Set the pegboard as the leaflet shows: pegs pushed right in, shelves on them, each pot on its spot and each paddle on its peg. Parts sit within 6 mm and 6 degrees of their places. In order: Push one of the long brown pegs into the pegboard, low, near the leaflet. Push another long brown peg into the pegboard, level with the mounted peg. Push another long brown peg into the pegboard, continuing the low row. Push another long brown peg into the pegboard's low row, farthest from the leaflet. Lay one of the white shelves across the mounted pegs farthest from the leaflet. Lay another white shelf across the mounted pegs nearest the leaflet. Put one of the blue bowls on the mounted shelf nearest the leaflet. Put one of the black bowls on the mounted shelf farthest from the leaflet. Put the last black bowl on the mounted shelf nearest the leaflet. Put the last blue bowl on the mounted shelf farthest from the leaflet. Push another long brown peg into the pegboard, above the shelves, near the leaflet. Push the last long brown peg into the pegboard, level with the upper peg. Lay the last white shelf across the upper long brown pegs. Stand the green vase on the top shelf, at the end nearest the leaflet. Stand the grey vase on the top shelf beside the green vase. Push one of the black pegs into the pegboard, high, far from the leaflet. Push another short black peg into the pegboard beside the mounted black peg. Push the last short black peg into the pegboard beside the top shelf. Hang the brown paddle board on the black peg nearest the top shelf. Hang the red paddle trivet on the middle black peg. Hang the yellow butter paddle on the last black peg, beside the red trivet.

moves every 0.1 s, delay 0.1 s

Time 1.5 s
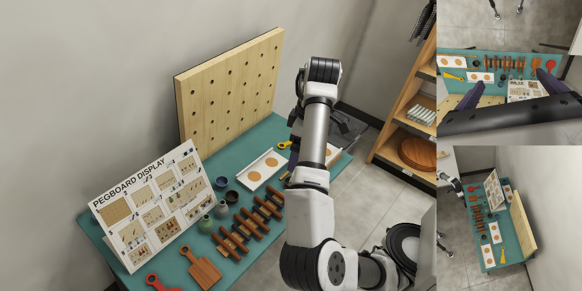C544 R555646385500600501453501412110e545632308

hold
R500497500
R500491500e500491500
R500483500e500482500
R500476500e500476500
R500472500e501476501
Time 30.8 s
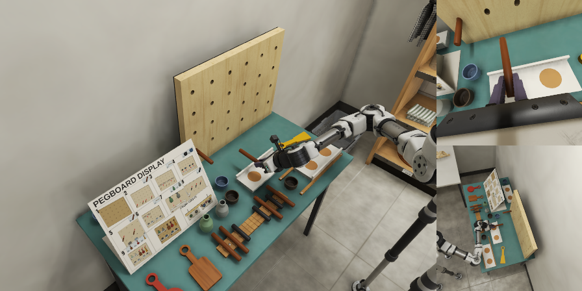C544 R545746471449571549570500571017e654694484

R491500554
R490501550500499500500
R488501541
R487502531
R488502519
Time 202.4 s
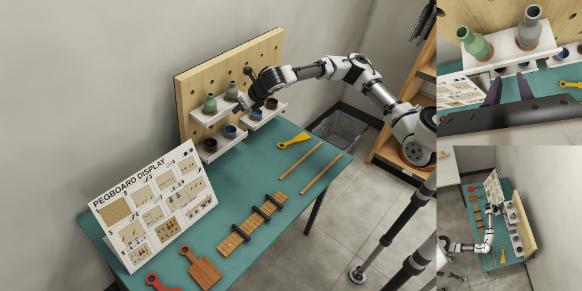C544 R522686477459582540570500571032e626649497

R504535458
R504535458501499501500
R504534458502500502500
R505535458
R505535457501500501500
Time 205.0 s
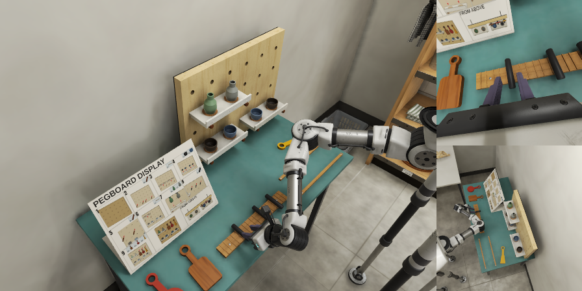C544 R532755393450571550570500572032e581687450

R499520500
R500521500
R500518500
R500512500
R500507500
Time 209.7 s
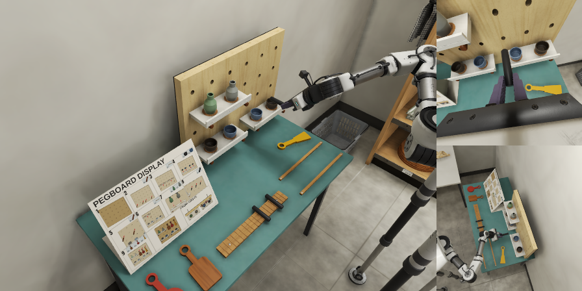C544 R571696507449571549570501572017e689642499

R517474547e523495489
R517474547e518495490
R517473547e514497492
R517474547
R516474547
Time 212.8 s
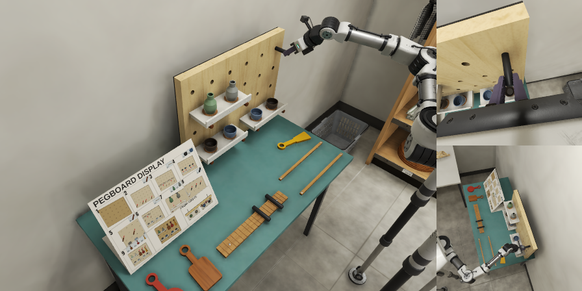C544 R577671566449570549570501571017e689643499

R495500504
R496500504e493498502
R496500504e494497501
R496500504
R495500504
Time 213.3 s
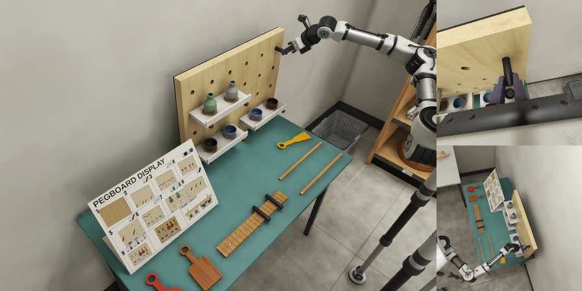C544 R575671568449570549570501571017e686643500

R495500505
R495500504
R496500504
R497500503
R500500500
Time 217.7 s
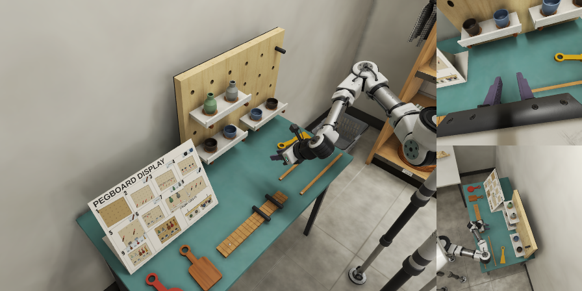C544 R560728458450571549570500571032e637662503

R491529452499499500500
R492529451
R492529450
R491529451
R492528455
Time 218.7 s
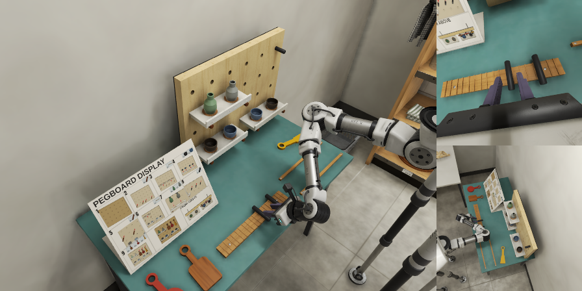C544 R552754415450571549569499572032e594685472

hold
hold
R499503500
R499508501500501500500
R500515501
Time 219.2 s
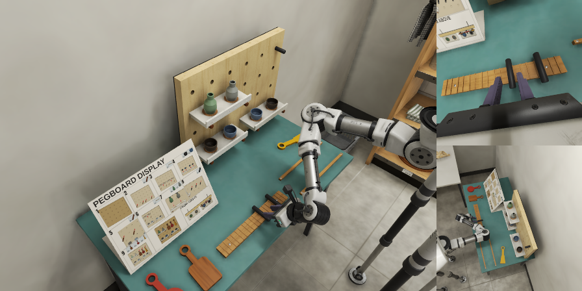C544 R552755414450571549569500572032e594686472

R500520501
R500521500
R500518500
R500512500
R500507500
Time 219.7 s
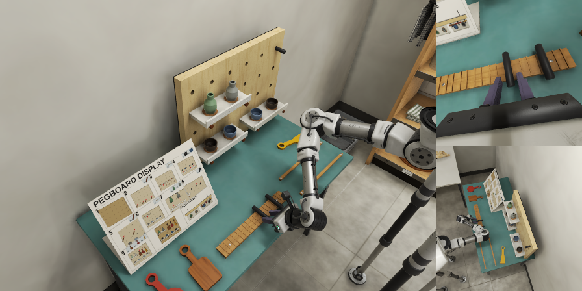C544 R552764414450571549570500571032e594691470

hold
hold
R500500500500500500468
hold
hold
hold
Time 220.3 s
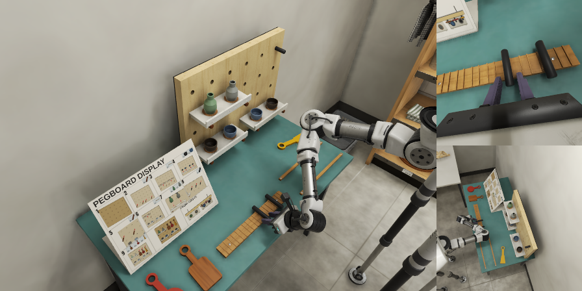C544 R552766415450571549570500571032e594691470

hold
hold
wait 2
R500496500
R500492501
R501483505
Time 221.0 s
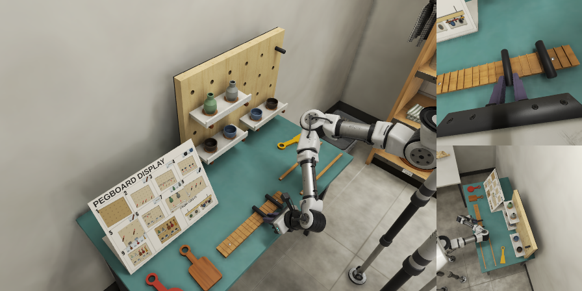C544 R552765414450571549570500571017e594691470

R502476510
R503471521
R504469530
R506468539e526465533
R507468543e533464535
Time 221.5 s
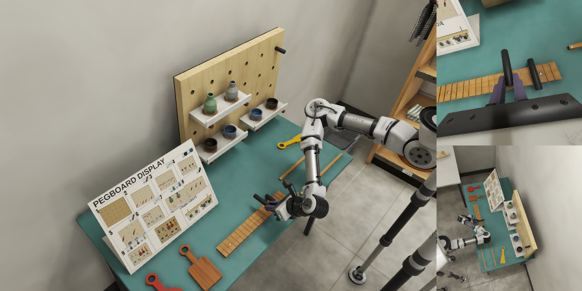C544 R553753422450571549570500571017e599683479

R507467545
R508467545
R508467545
R507468545
R507468545
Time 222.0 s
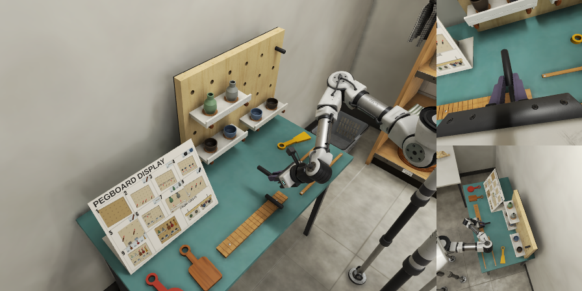C544 R557736445450571549570500571017e620664496

R507468545
R507468545501500500500
R507468545
R507468545e554471502
R507468545
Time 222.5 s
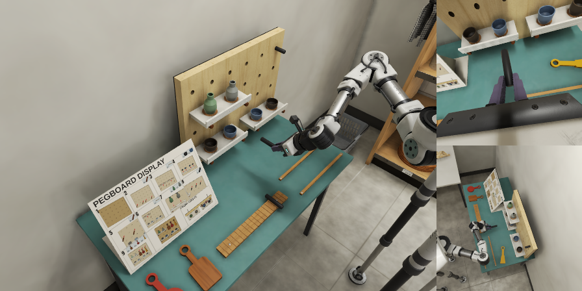C544 R560719469450571549570500571017e648649503

R507467545
R507467545e549500499
R508468545e544506498
R508469545
R507468545
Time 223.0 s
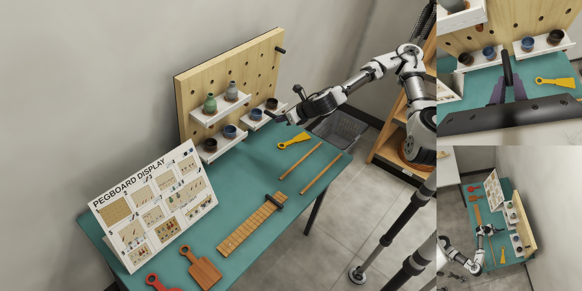C544 R564702492450571549570500571017e674642502

R506467545
R506467545
R507467545
R507467545e514503497
R507468545e509512501
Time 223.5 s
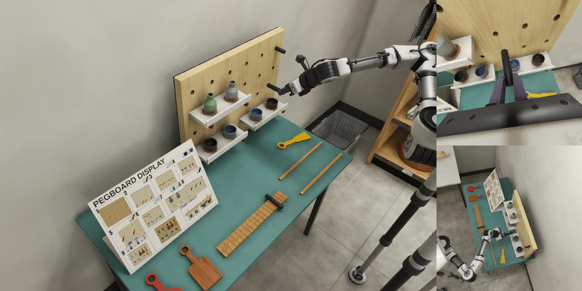C544 R567685516450571549570500571017e687638498

R504472543
R501476540
R495483533
R491492526
R490498517500500500500
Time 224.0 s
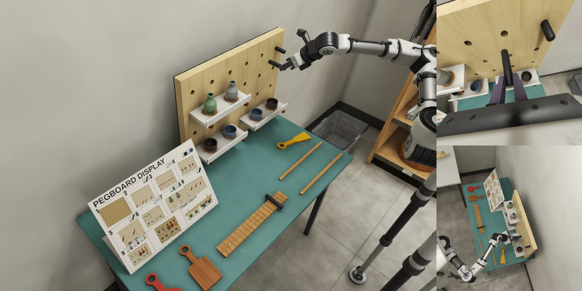C544 R568671537450571549570500571017e688641499

R492500510
hold
R499500501
hold
hold
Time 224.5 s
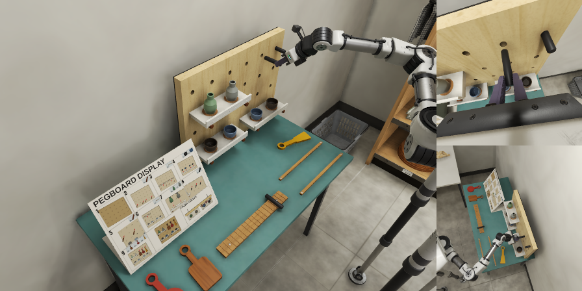C544 R565671542450571549570500571017e684642500

R499500500
R498500502
R497500503
R497500504
R496500504
R496500504
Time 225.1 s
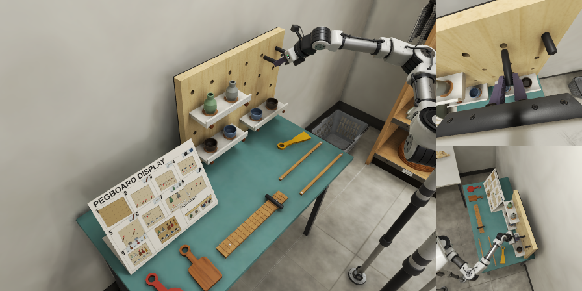C544 R564671543450571549570500571017e683642501

R496500504
R496499505
R496499505
R496500504
R496500504
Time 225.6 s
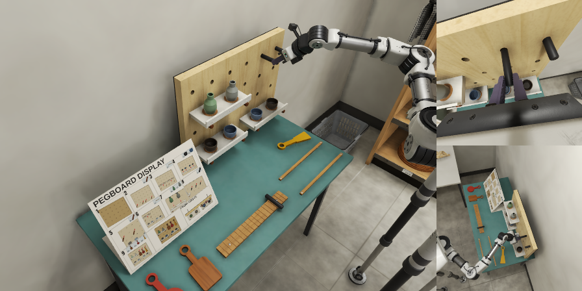C544 R562671546450571549570500571017e680643501

R495500504e495497500
R495501505
R496500504
R496500504
R496500504
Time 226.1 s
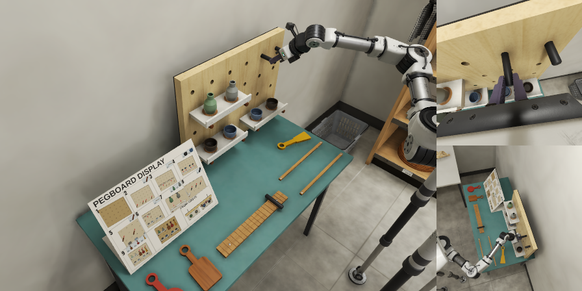C544 R560671548450571549570500571017e678642502

R495500504
R496500504
R496500505
R496500504
R495500504
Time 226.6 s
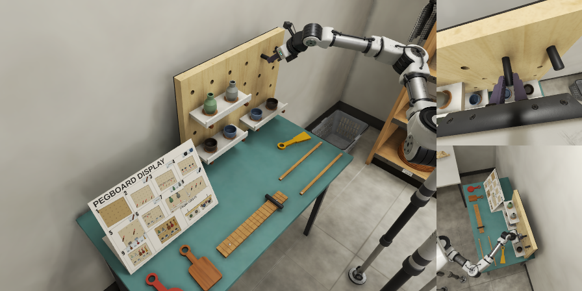C544 R558671550450571549570500571017e675643502

R495500504
R496500505
R496500505
R496500504
R500500500
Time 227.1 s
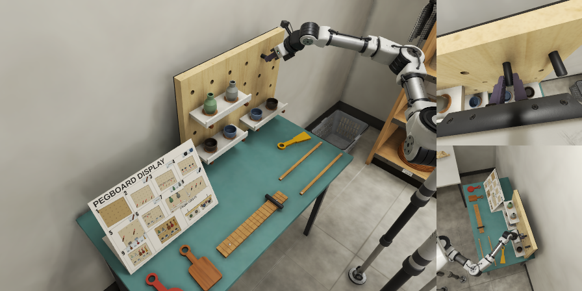C544 R555671552450571549570500571017e672644503

hold
hold
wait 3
R500500500500500500515
hold
hold
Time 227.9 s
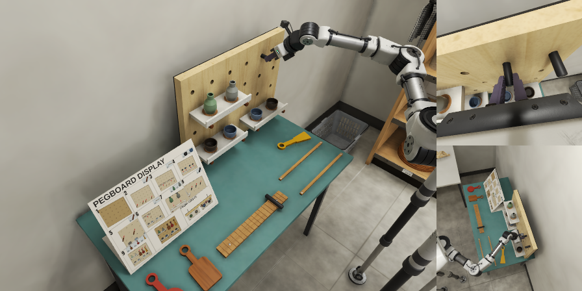C544 R555671552450571549570500571017e673644503

hold
hold
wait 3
R502497498
R504494496
R507489492
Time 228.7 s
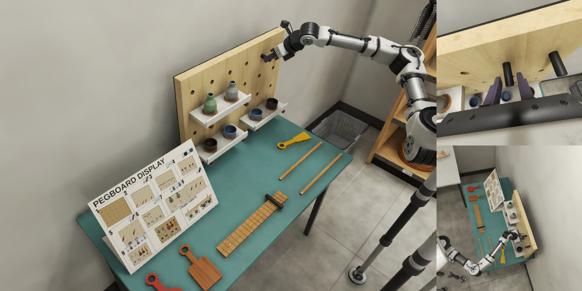C544 R556671552450571549570500571032e673644503

R509487487
R510494478
R508505471
R505518464e512498497
R503529459
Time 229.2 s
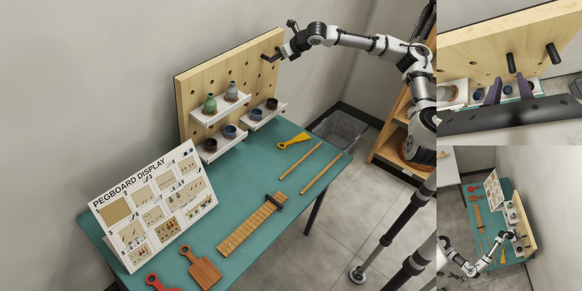C544 R560668543450571549570500571032e678641501

R503534456
R502535455
R502535455
R502535456e495505502
R502535456
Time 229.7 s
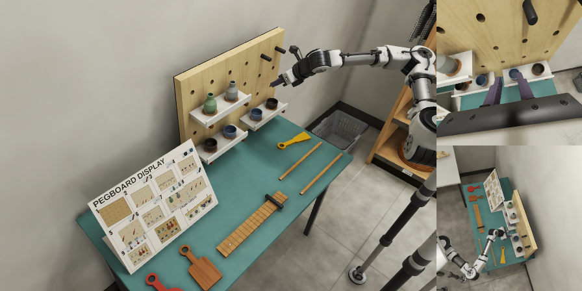C544 R561684520450571549570500571032e681644501

R502535456
R502534455
R502534456
R502534456
R502535456
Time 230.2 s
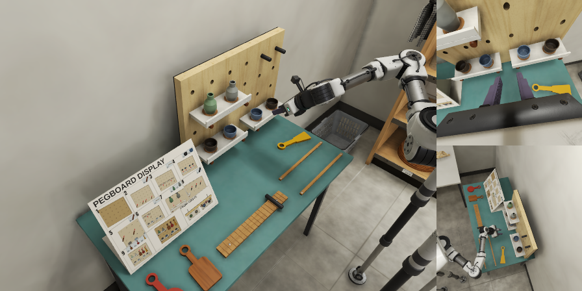C544 R563702497450571549570500571032e675649504

R502535455
R502534455
R502534456
R502534456
R502535455
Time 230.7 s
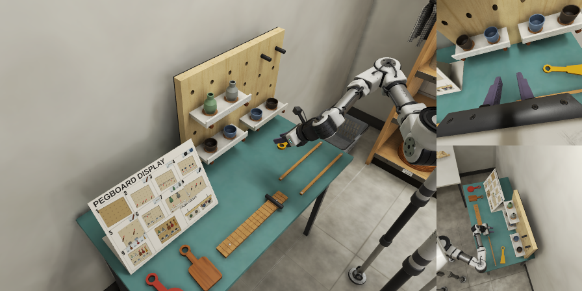C544 R564720474450571549570500572032e658659506

R502535454
R502534455
R502534455
R502534456
R502534456
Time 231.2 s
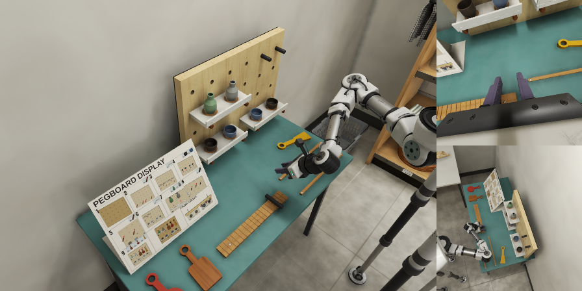C544 R565738450450571549570500572032e633675501

R502532459
R501528464
R501520474
R501512483
R501506492
